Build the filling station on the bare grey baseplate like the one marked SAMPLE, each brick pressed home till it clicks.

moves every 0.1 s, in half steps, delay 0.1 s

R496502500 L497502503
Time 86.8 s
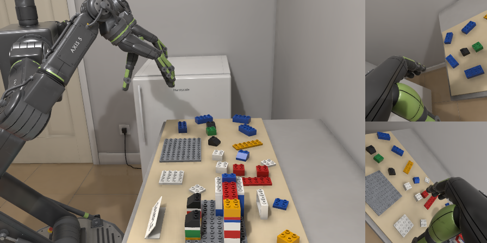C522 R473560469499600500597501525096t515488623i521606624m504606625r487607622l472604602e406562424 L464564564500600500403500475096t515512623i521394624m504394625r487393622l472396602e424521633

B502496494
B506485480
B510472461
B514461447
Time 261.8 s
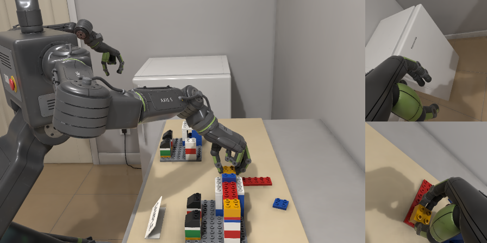C522 R524615447500600500600500494026t515524624i524565625m507565625r490542556l478542551e450548391 L418586626500600501421500438041t515482624i523425625m506425625r490460566l478461559e320545623

R498518504497504501500
R497514501
R496508500
R496502500
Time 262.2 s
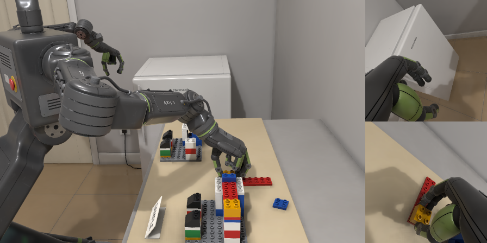C522 R524619447499600499600501492026t515524624i524565625m507565625r490542556l478542551e452548392 L418586626500600500421500438041t515482624i523425625m506425625r490460566l478461559e320545623

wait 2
R496508500t504531489i498484495m499485493r500501500
R496514500t504533488m499484493
R496518500
R496522500i497484495
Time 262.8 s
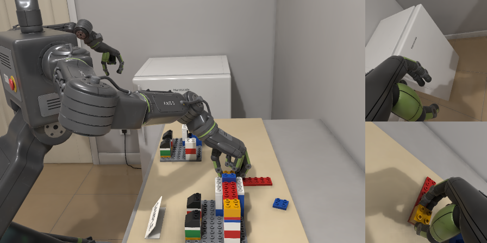C522 R524619447500600499600500492025t515524624i524565625m507565625r490543556l478542551e452548392 L417586626500600501421500438041t515482624i523425625m506425625r490460566l478461559e320545623

R496524500
R496528500501500503500
hold
hold
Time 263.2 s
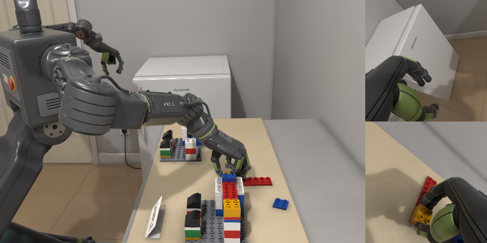C522 R525620447500600500600500492025t515524624i523564625m507564624r490543556l478542551e453547392 L417586626500600500421500438041t515482624i523425625m506425625r490460566l478461559e320545624

R495512497t504533489m499486495e505508503
R497496497499498502500t503531490i498486496m499487496
R506474487499484502500t503529491i498487496m499488496
R518456475500470500500
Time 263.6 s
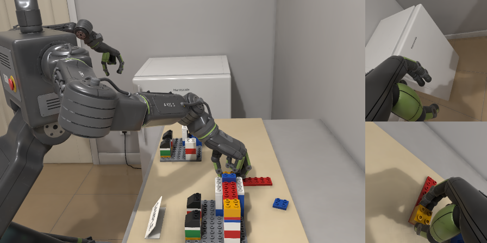C522 R525620447499600500600501493025t515523624i523564625m507564624r490543556l478542551e452549392 L418586626500600500421500438041t515482624i523425625m506425625r490460566l478461559e321545624

R529456465500456500500t502527491
R536468459500446500500e500468500 Le516502508
R541478459501444498500t502526492e516462508
R540486461501448498500e526478510
